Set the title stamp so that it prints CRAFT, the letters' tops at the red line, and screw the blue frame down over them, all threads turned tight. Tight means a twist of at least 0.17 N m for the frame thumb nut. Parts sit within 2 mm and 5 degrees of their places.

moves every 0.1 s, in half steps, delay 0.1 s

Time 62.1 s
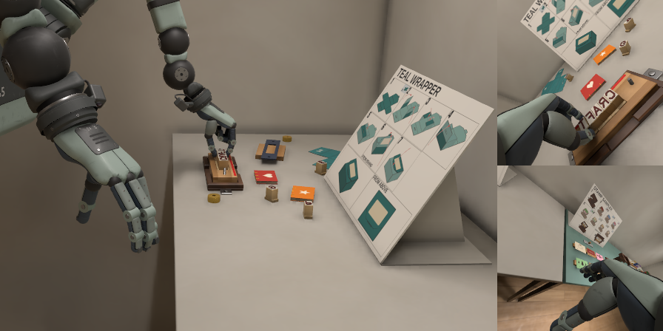C518 R465568410500600500585500447081t513490603i518589604m503590605r489590602e382508404 L490601589501600497401500487007t513475604i513447605m506462553r491464547e444486598

hold
L498504502
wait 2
L498502502t500492498i501508498
L498500502t501500500i500501500
Lt500501500i500499500
L498500502
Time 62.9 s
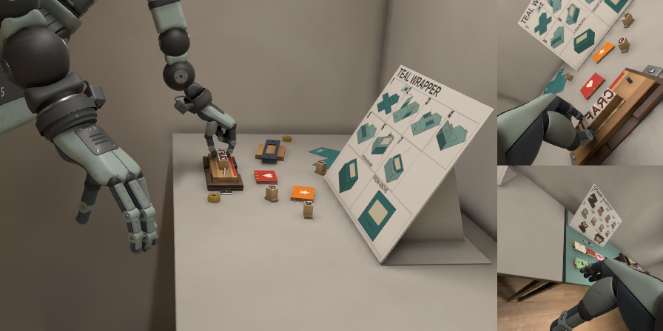C518 R465568410500600500585500447081t513490603i518589604m503590605r489590602e382508404 L490601589500600501401500487009t513476605i513446606m506462553r491464547e445486595

Lt500501500i500499500
L498498502i500499500
L498490500t500505500i500495500
L498482500t500508500i500492500m500499503r500501504
L498466500t500508500i500491500m500502506r500502505
L498454502m500502506r500502506
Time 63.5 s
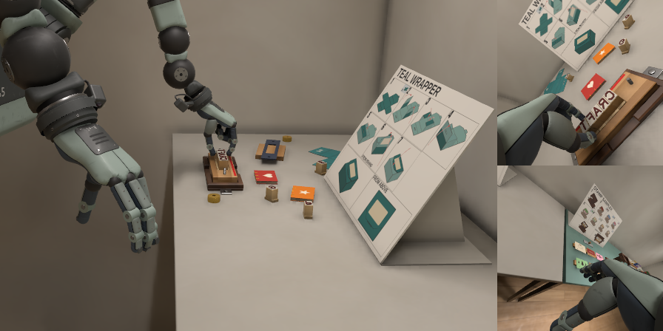C518 R465568410500600500585500447081t513490603i518589604m503590605r489590602e382508404 L490599589500600500401500487016t513480605i513441606m506462553r492465547e444484595

L498448502m499501506r500501505
L498450500r500500504
L498462500
L498474502m500500501
L500488502
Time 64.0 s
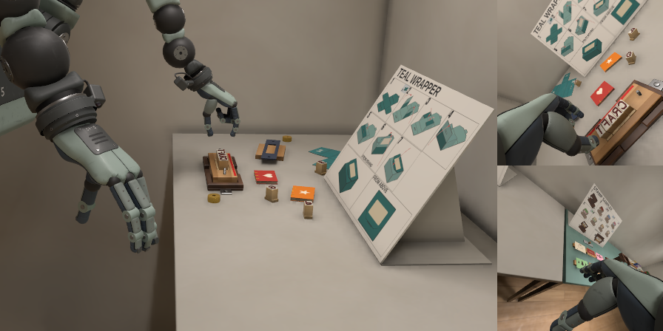C518 R464568410500600500585500447081t513490603i518589604m503590605r489590602e382508404 L490587589500600501401500487024t513486605i513435606m505463561r492466555e435476594

hold
Lm500500501
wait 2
Lt500503500i500497500
Lt500510501i500489501
Lt500519500i500481499
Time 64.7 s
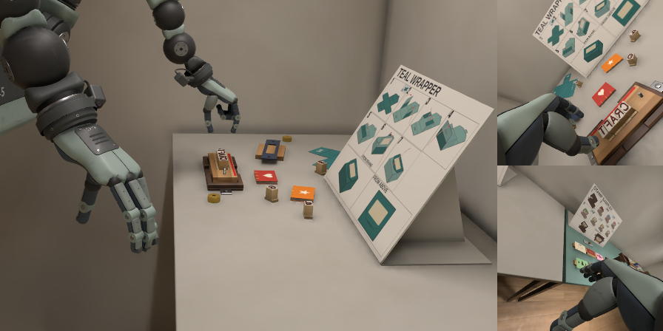C518 R465568410500600500585500447081t513490603i518589604m503590605r489590602e382508404 L490586589500600501401500487024t513486605i513434606m505464563r492466555e434475594

Lt500521499i500480498
Lt500516498
hold
hold
hold
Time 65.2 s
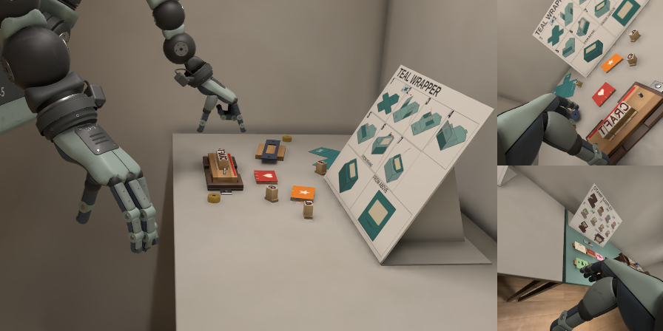C518 R465568410500600500585500447081t513490603i518589604m503590605r489590602e382508404 L490586589500600501401500487059t513509604i513411604m505464563r492466555e434475594

L505498512500502500500t500499500i500501500
L517500524500504500500t500495501i500505501
L533500543500508500500t500492501i500508501
L547502562500512500500t500491497i500509496
L560500576498514500500t500490491i500510491
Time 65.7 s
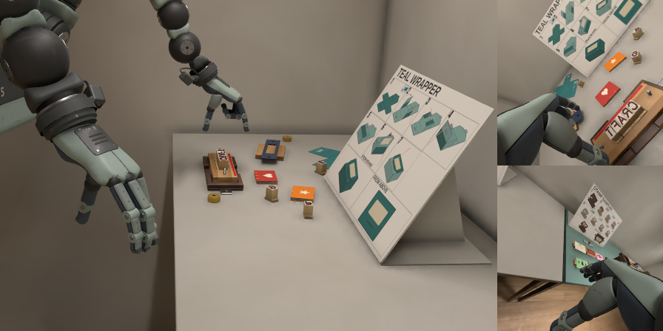C518 R465568410500600500585500447081t513490603i518589604m503590605r489590602e382508404 L494586594500600501400500490053t513506604i513416605m505464563r492466555e434477598

L567500584498516500500t500489488i500510488
L569500587500516498500t500492493i500505496
L567502586500516498500t500495499i501505498m500500499r500500499
L562504578500516500500t500499497i500501497m501500500r500500501
L553510569500514500500t500499499i500500499m500500499r500500501
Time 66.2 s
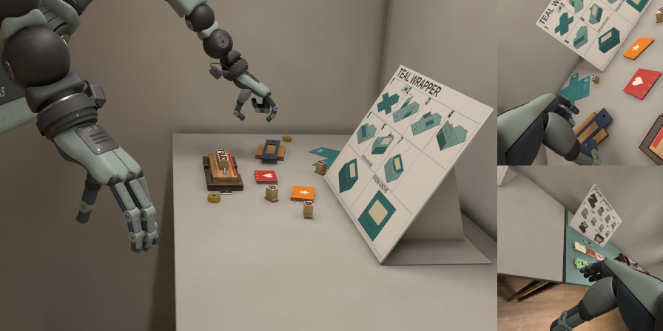C518 R465568410500600500585500447081t513490603i518589604m503590605r489590602e382508404 L512586615500600500400500505032t513491595i513430596m505464562r492466555e438487611

L537522550500508498500t500496499i500503500m500500498r500500499
L524534534500504498500t500501498i500500498m499500500r500499500
L510540515500502498500t500500499i500500499m500500501r500500499
L502540504t500497499i500503499m500500499r500500499
L498532500t500501500i500499500m500500501r500500501
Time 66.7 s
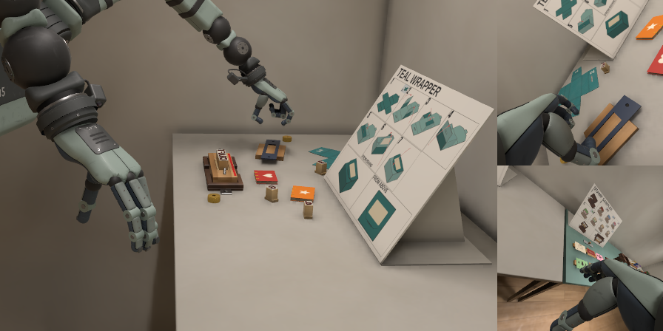C518 R465568410500600500585500447081t513490603i518589604m503590605r489590602e382508404 L521593626500600500401500513030t513490592i513432592m505464562r492466555e445500617

L498520500t500497499i500503499m500500499r501500500
L498508498t500495498i501505498m500500498r500500498
Lt500492498i501508498
Lt500503500i500496500m500500502r500500501
Lt500506500
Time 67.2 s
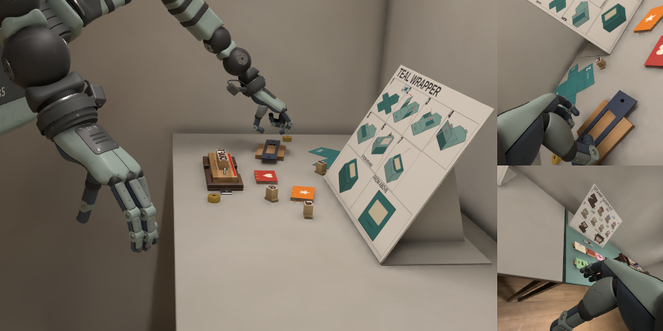C518 R465568410500600500585500447081t513490603i518589604m503590605r489590602e382508404 L521598626500600500401500513022t513485591i514437591m505463560r492466553e446503618

Lr500500502
hold
hold
L498502500
L496506500
L496508500
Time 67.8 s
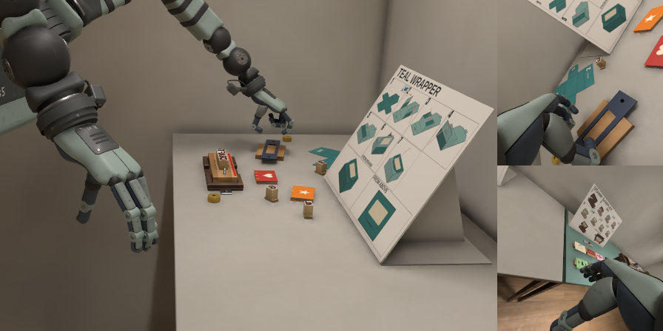C518 R465568410500600500585500447081t513490603i518589604m503590605r489590602e382508404 L521599626500600500401500513031t513490591i513431592m505464563r492466555e446503618

L496510500
L496510500
L496510500
L496510500500498500500
L498510500
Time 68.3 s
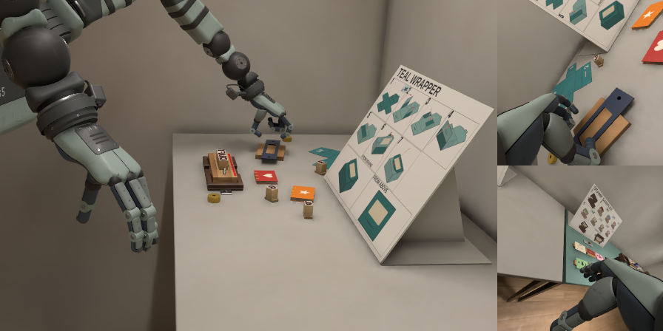C518 R465568410500600500585500447081t513490603i518589604m503590605r489590602e382508404 L521601626500600500401500513031t513490591i513431592m505464563r492466555e447505618

L498510498
L498508498
L498508500
L498510500
L498510500
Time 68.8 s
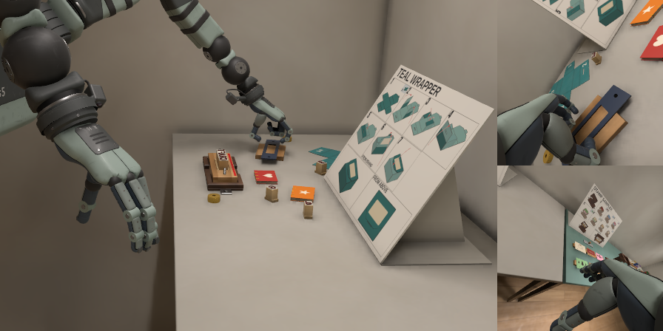C518 R465568410500600500585500447081t513490603i518589604m503590605r489590602e382508404 L521604626500600500401500512031t513490591i513431592m505464563r492466555e448507618

L498510500
L498510500
L498508500
L500506500
L500506500
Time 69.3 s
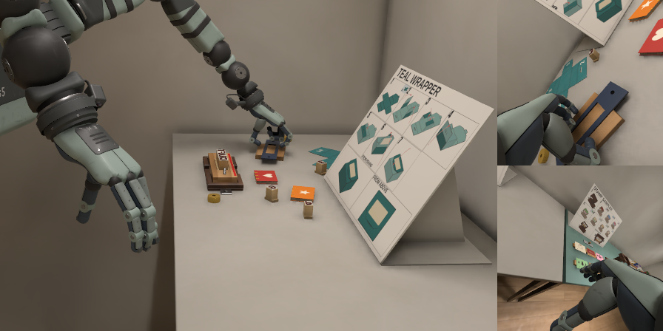C518 R465568410500600500585500447081t513490603i518589604m503590605r489590602e382508404 L521607626500600500401500512031t513490591i513431592m505464563r492466555e449509618

L502506500
L502504500
L502504500
L502504500
L498498500
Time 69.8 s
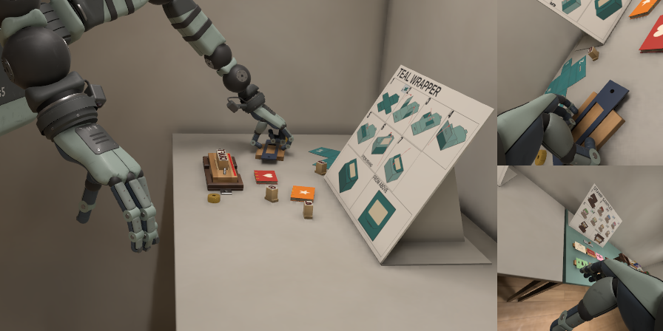C518 R465568410500600500585500447081t513490603i518589604m503590605r489590602e382508404 L522609626500600500401500512030t513490591i513431591m505464563r492466555e450511618

hold
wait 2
Li499500500
hold
L498500498t500499500
Lt500496500i500504500
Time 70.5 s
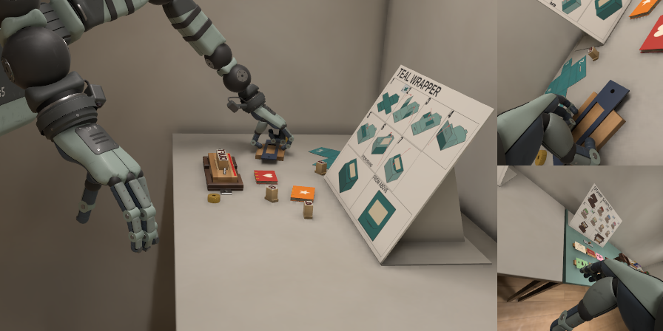C518 R465568410500600500585500447081t513490603i518589604m503590605r489590602e382508404 L522609626500600500401500512031t513490591i513431592m505464563r492466555e450511618

Lt501495500i501505500
L496500500t501495500i501505500
Lt501496500i501505500
Li500505500
Lt500498500i500505500
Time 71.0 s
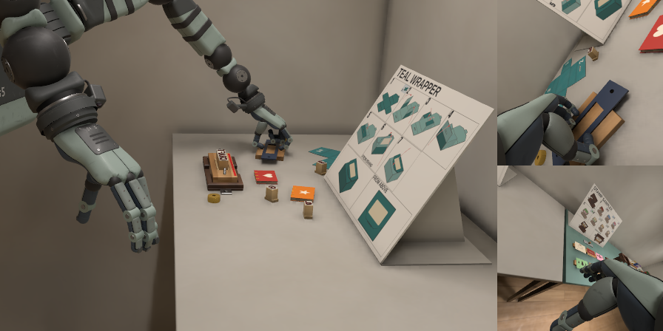C518 R465568410500600500585500447081t513490603i518589604m503590605r489590602e382508404 L521609626500600500401500512022t514484591i514437591m505464563r492466555e450511618

Li501505500
Lt499500499i500502499m500500499
Lt500498499i501503499m500500498r500500499
Lt500497499i500505499m500500497r500500498
L498500500t501495499
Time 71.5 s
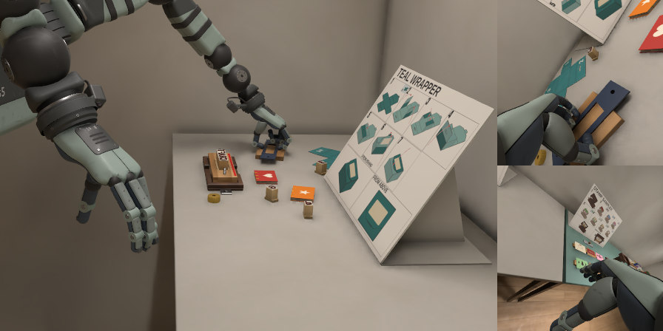C518 R465568410500600500585500447081t513490603i518589604m503590605r489590602e382508404 L521609626500600500401500512020t513484591i514439591m505463561r492466555e450511618

Lm500500497r500500498
Li501506498r500500498
L498502500t500494498i501507498m500500498r500500498
Lm500500498r500500498
Lt500493498i501508497m500500498r500499498
L498498500
L498496500t501491498i502510497m500500498r500499498
L500494500
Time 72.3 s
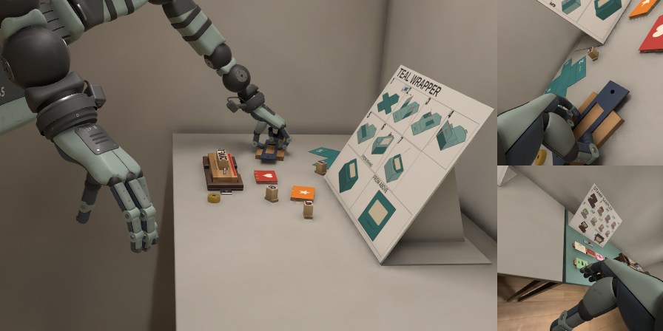C518 R465568410500600500585500447081t513490603i518589604m503590605r489590602e382508404 L521609626500600500401500512020t514484591i514439592m505463556r492465550e450510618

L500488498t501490497i502511496m500499498r500499498
L498480498
L498476498
L498474500
L498462500m500500499r500500499
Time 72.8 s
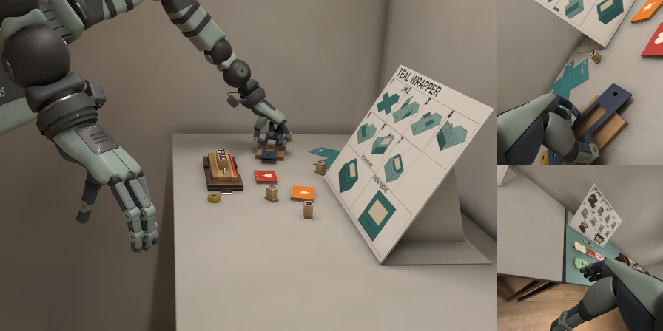C518 R465568410500600500585500447081t513490603i518589604m503590605r489590602e382508404 L521605626500600500401500512020t514484591i514440592m505462554r492464548e449508618

L498444500
L495432492
L490428485
L482440466500496500500
L470458445500492502500
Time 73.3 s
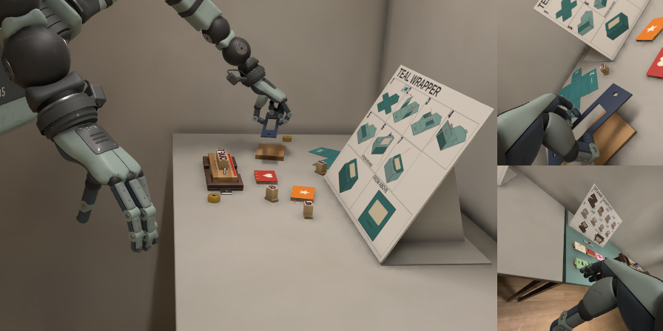C518 R465568410500600500585500447081t513490603i518589604m503590605r489590602e382508404 L520590624500600500401500511020t514484591i514440592m505462553r492464547e444498616

L458476422500488502500
L450488407500486500500
L445496399500484500500
L445498397500484502500
L446500401500484502500
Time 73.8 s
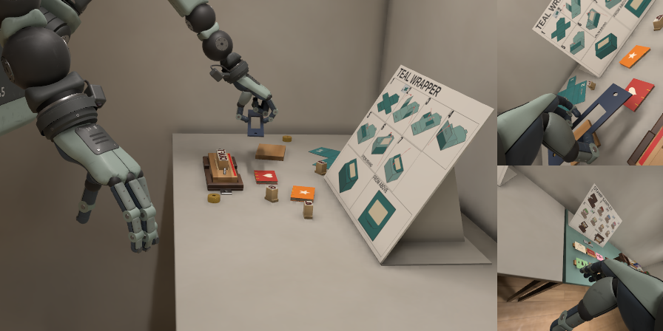C518 R465568410500600500585500447081t513490603i518589604m503590605r489590602e382508404 L509586602500600500400500499020t514484591i514440592m505462553r492464547e439484605

L448504409500486500500
L458514428500490500500
L471528449500492500500
L485540471
L493544489
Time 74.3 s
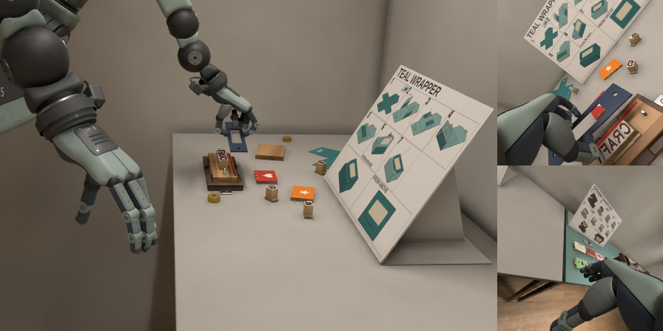C518 R464568410500600500585500447081t513490603i518589604m503590605r489590602e382508404 L498591583500600500401500488020t514484591i514440592m505462553r492464547e441480589

L498538500
L498524502
L498512502
hold
L498500500500498500500
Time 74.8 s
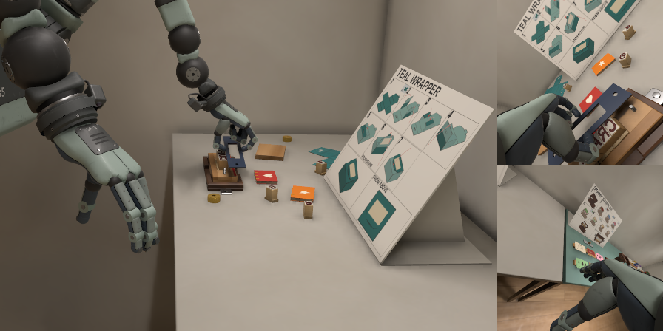C518 R465568410500600500585500447081t513490603i518589604m503590605r489590602e382508404 L498598582500600500401500488020t514484591i514440592m505462553r492464547e447485587

hold
hold
L498500502
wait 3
L496498502498500502500
L492500501494500505500
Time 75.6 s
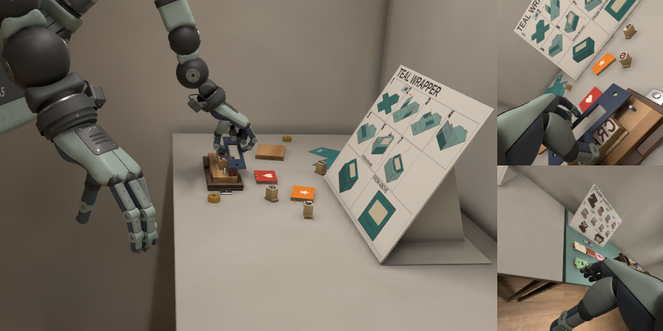C518 R465568410500600500585500447081t513490603i518589604m503590605r489590602e382508404 L498598582500600500401500487020t514484591i514440592m505462553r492464547e447485587

L488500501493500507500
L486500501491500509500
L488500501491500509500
L488500501493500509500
L488500501493500509500
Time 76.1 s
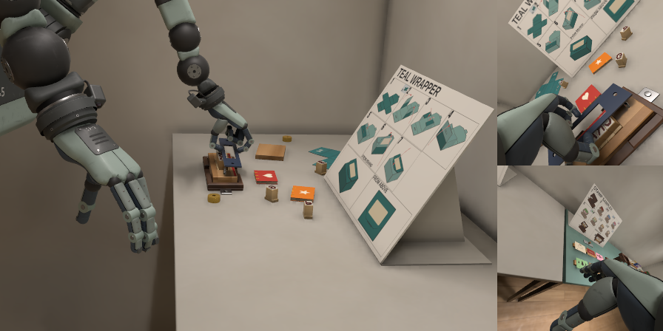C518 R465568410500600500585500447081t513490603i518589604m503590605r489590602e382508404 L495598582493600494401492488020t514484591i514440592m505462553r492464547e446485591

L488500501491500509500
L488500501491500507500
L488500501493500507500
L490502501495500507500
L494506501
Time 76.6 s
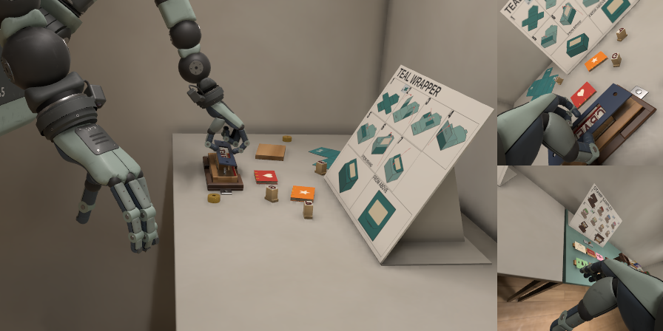C518 R465568410500600500585500447081t513490603i518589604m503590605r489590602e382508404 L492599582486598487402484488020t514484591i514440592m505462553r492464547e444485595

L496506500
L494504501
L494502501500500498500
L496502502500500496500
L496502502501500490500
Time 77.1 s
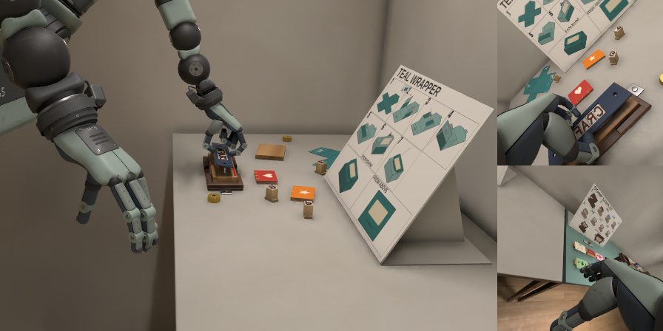C518 R465568410500600500585500447081t513490603i518589604m503590605r489590602e382508404 L491600581485598486402483489020t514484591i514440592m505462553r492464547e445485596

L496504502502500482500
L496504500504500478500
L498504500504500479500
L498504500501500486500
L498506502
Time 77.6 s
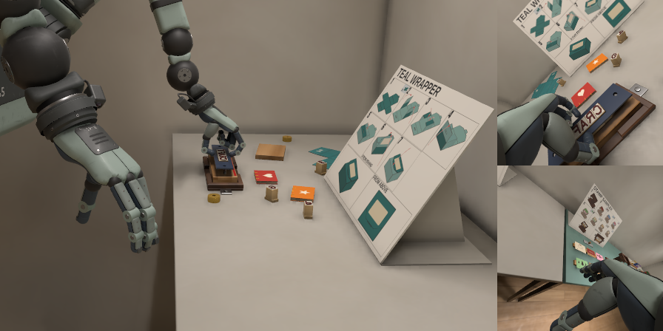C518 R465568410500600500585500447081t513490603i518589604m503590605r489590602e382508404 L491601582499599488401497488020t514484591i514440592m505462553r492464547e446487597

L498508502
L500508502
L500508500
L498510500
L498510500
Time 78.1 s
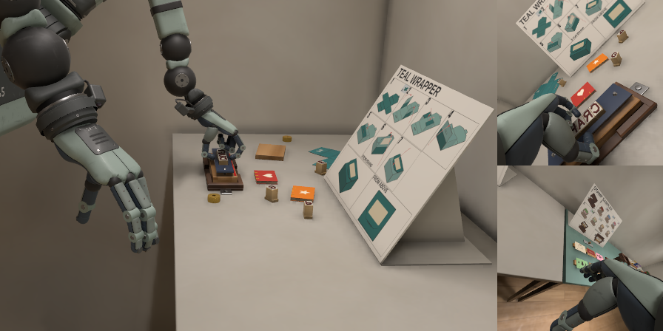C518 R465568410500600500585500447081t513490603i518589604m503590605r489590602e382508404 L491603582501599487401500488020t514484591i514440592m505462553r492464547e447489599

L498508502
L498506502
L498500502
hold
hold
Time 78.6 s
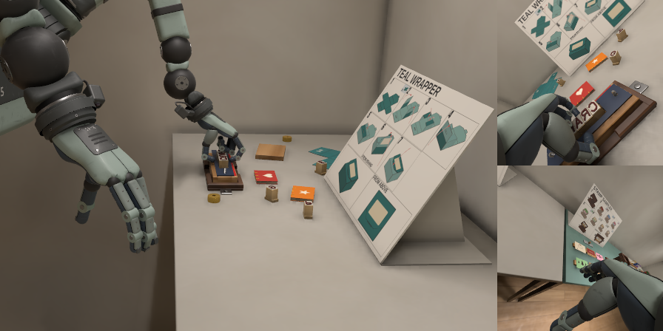C518 R464568410500600500585500447081t513490603i518589604m503590605r489590602e382508404 L492604582502599488401500488020t514484591i514440592m505462553r492464547e448490599

L498500500
hold
Lt500491497i501510496
Lt500496499i501505499
Lt500501500i501500500
Li500499500
Lt500501500
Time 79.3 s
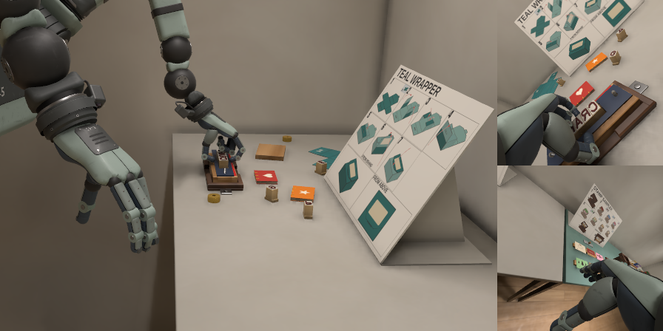C518 R465568410500600500585500447081t513490603i518589604m503590605r489590602e382508404 L492604582501599488401500488021t514484592i515440592m505462553r492464547e448490599

Lt500502500i499498500
Lt500503500i500497500
Lt499505500i499493500m500500502r500501501
Lt497505500i499493500r500501504
Lt498503500m500501507r500502505
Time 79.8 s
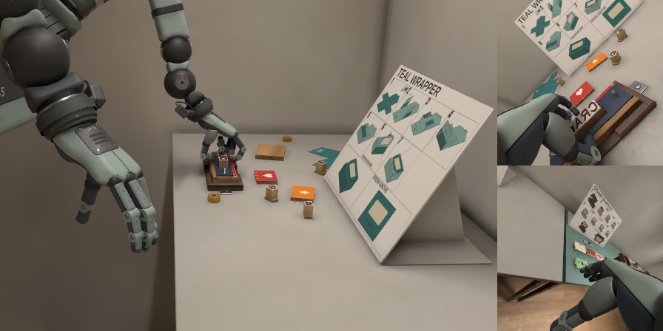C518 R465568410500600500585500447081t513490603i518589604m503590605r489590602e382508404 L492604581501599487401500488028t514489591i514435592m505462553r492465547e448490599

Lr500502505
Lm500500510r500501505
Lt501500499m500499509
Lm500499510
hold
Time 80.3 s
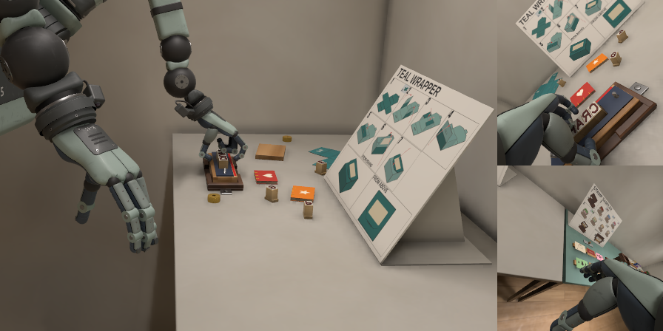C518 R464568410500600500585500447081t513490603i518589604m503590605r489590602e382508404 L492604581502599488401501488031t513491591i513431592m505464561r492467555e448490598

hold
hold
L498500504
L498492504m500498505
L500472502m500498504
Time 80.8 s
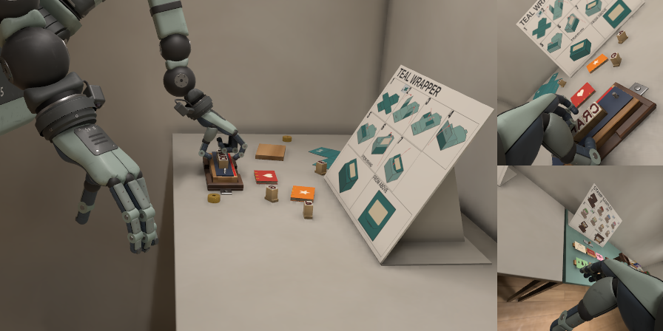C518 R465569410500600500585500447081t513490603i518589604m503590605r489590602e382508404 L491603581502599488401500488031t513491591i513431592m505464565r492467555e447489598

L498450500
L496436500m500500497
L496434500m500501495
L498446500
L500464502
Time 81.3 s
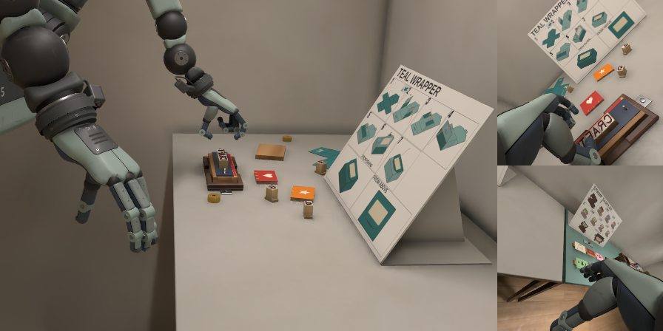C518 R464568410500600500585500447081t513490603i518589604m503590605r489590602e382508404 L491589581502599487401500488031t513491591i513431592m505463564r492467555e438480597

L500482502
L500492502m500500499
hold
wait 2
Lt500502504i499496505
Lt501507510i499489511
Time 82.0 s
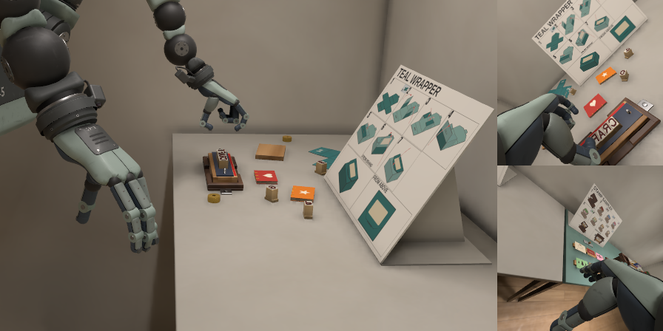C518 R465568410500600500585500447081t513490603i518589604m503590605r489590602e382508404 L492586582502599488401500488031t513491591i513431592m505463562r492467555e434477596

Lt501514512i500484511
Lt499517508i501488507
Lt500513503i501492501
Lt499507500
hold
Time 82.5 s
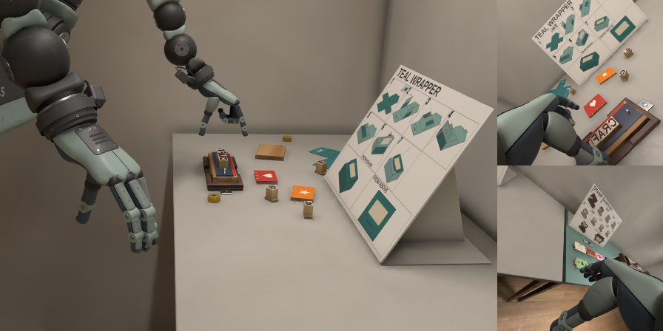C518 R465568410500600500585500447081t513490603i518589604m503590605r489590602e382508404 L492586582502599488401500488059t514509603i513413604m505463562r492467555e434477596

Li500499500
hold
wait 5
L503500512500498500500t500493502i500507502
L511500525500496500500t500489502i500511502
L523500546502492500500t500487501i500513501
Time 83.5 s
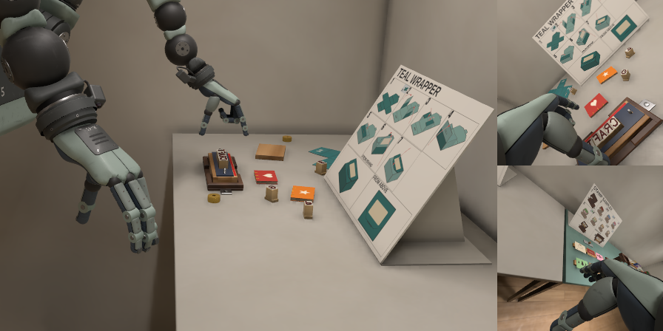C518 R465568410500600500585500447081t513490603i518589604m503590605r489590602e382508404 L492586583502599488401500487056t513508604i513415605m505463562r492467555e434477597

L535500567504488500500t500488500i500512500
L543500584504486502500t500491500i500510500
L548500592504484502500t500496500i500504500
L548500596504484500500t500495500i500504500
L548500598504484500500t500497500
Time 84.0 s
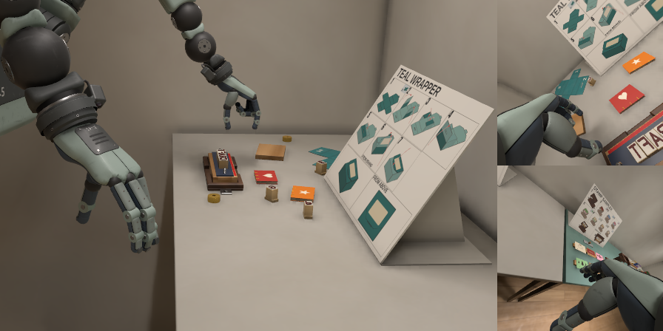C518 R465568410500600500585500447081t513490603i518589604m503590605r489590602e382508404 L503586602502600491403500476034t513493605i513430606m505463562r492467555e436480602

L550500597504484502500
L550500597504482502500t500501500i500502500
L550500597504482502500t500494499i500508499m500500499r500500499
L548498598504482502500t500498500i499500500m499500500r500500501
L548498598506484501500i500498500m500500501
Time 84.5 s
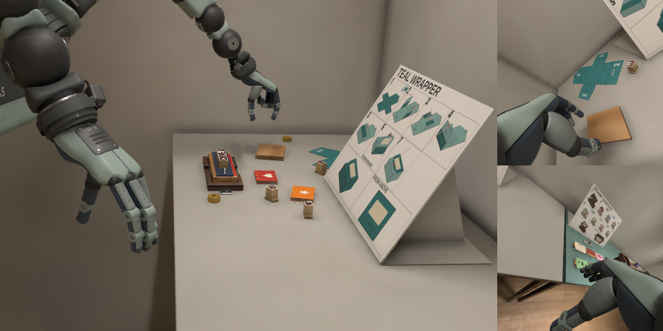C518 R465568410500600500585500447081t513490603i518589604m503590605r489590602e382508404 L517586627502600495408499462026t513489604i513436605m505463562r492467555e442489608

L548500598506484499500m500500501r500500501
L548500596504482500500
L546500592504482502500
L538508580504486502500
L531518563504490500500
